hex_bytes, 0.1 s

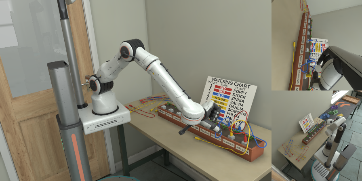R 369 598 1058, 72 68 13, 1 -20 98, 16, tips 25 40 155, 24 93 156, 9 62 105, -14 57 93, -30 55 85. Base. Camera 1558, -3 33 94, 100 10 0

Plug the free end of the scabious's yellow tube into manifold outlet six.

83D84179E852880964E27800800800800800800800800800800800800800800800800800800
